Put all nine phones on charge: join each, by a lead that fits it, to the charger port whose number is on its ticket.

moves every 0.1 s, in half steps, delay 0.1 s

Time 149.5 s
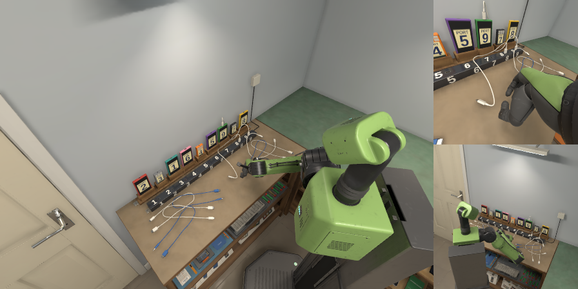C546 R532746433463593505531508595006t518532607i518562608m506544574r490540566e613714423

hold
hold
R495528501496500500500
R488552505493498500500
R489544503
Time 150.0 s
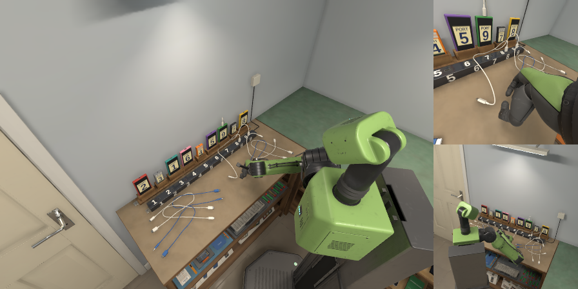C546 R532750434464593503531509595006t518532607i518562608m506544574r490540566e613714422

R495518501
R498502499500500500500
hold
hold
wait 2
R476514505495508501500
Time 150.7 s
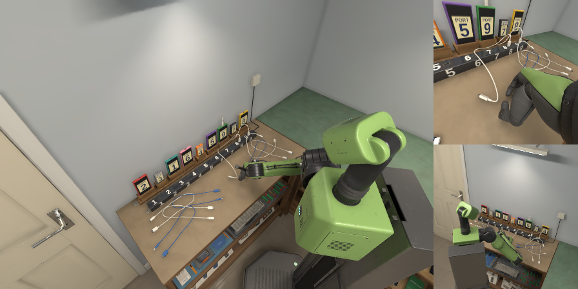C546 R531754434463593501530511595006t518532607i518562608m506544574r490540566e613716420

R454526507490512501500
R453530509491510499500
R469526509495504497500
R487520506497500498500
R495516504
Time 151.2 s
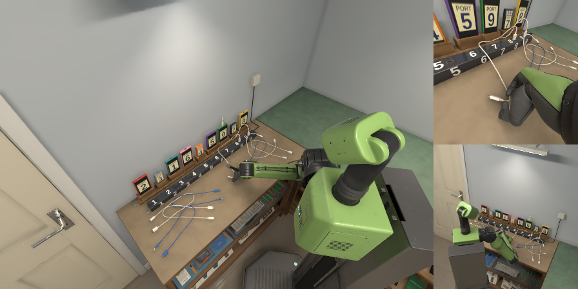C546 R522760436464593497536517592006t518532607i518562608m506544574r490540566e604722415

R497512501
R498508499498500499500
R498506499
hold
Rt500504500i500497502
Rt500505500i500497502
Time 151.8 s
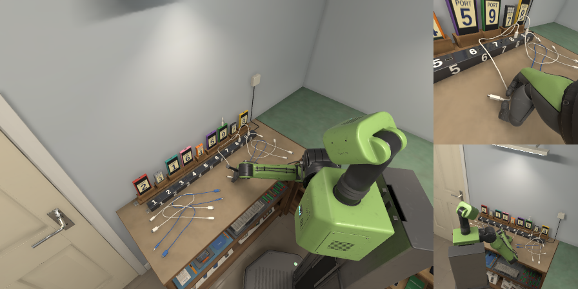C546 R522762436465593497536517592006t518532607i518561607m506544574r490540566e603723414

Ri500501501
hold
Rt500501500
Rt500501500
Rt500499499i500499501
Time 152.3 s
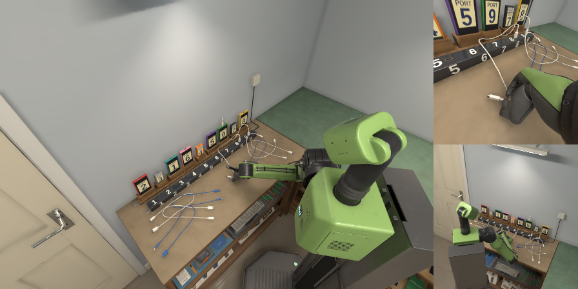C546 R522762436465593497536517592000t518537607i518561607m506544574r490540566e604723414

Rt501505495i501492497m500500498r500500498
Rt500502500i500497501m499500500r500500501
Ri500502501m500500501r500500501
Ri499505502m500500501
Rt500500499i500497500r500500499
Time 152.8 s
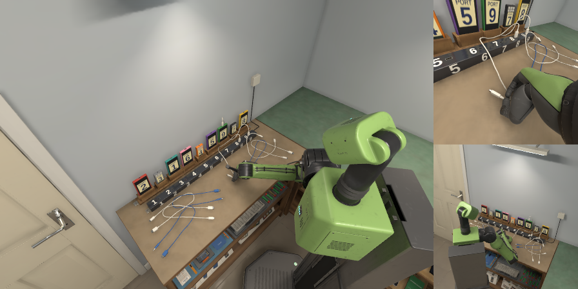C546 R522762436465593496536517592000t518539606i519559606m506543574r490540566e603723414

Rt500501497i500495499m500500498r500500498
Rt501502498i501494499m500500497r500500497
Rt501503498i501495498m500500497
R499496497502500501500t501504499i501495499m500500497r500501498
R499488497t500504498i501495498r500501498
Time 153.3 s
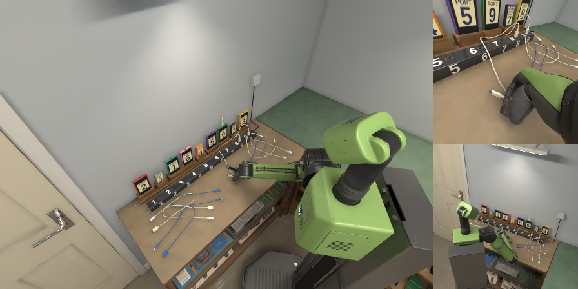C546 R522762436465593496536517592000t518540604i519555606m506543571r490540563e603723414

R500476500503500502500t500505498i501495498m500500498r500501498
R500466500505500503500t500506497i501494497
R500462500505502503500t500507497i501493497m500500498r500500498
R500466500505502503500t500508496i501492496
R498478499
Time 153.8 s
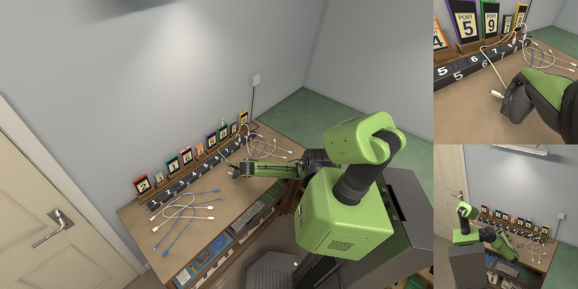C546 R522754436462593500536515592000t518541605i519554607m506543568r490541560e603721417

Rt501510495i502491495
Rt501510494i502490494m500501499
Rt501511494r500501499
Rt500512493i498490494
Ri500488493m500500499
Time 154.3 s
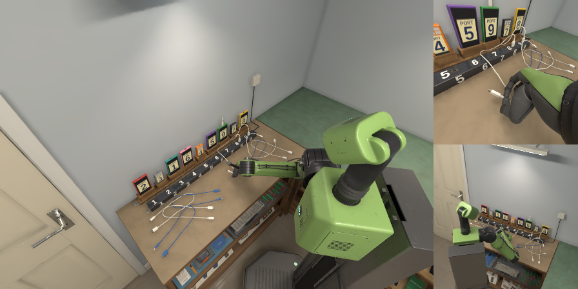C546 R522753436462592500536515592000t519541606i521554607m506544567r490542559e603721417

Rt502513493m500500498r500500499
Rt502513492m500500498r500501498
R500498500m500500498
R500492500i503487492m500501498r500501498e502492501
R500478500e502480501
